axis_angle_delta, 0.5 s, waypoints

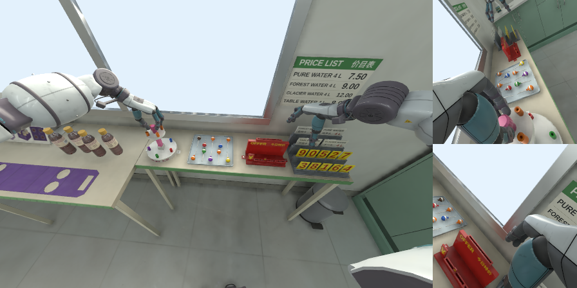R 569 -437 265, 10 1 -99, 98 15 10, 119, tips 21 -14 152, 30 130 154, 6 130 154. L 775 222 202, 0 0 -100, -1 100 0, 22, tips 22 -36 153, 30 -78 155, 6 -79 154. Base. Camera 174 -12 678, 67 -10 -74, -15 -99 0

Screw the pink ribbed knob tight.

right position: 0.0 0.0 -0.1; rotation: 0.98 0.08 0.18 0.1; thumb: 0.0 0.0 0.0; index: 0.0 0.0 0.0; middle: 0.0 0.0 0.0
left position: 0.1 0.1 0.0; rotation: 0.00 0.00 -1.00 52.4; gripper: 0.7; thumb: -0.1 -0.5 -0.1; index: 0.0 0.3 -0.1; middle: 0.0 0.3 -0.1
base: 0.0 0.0 0.0
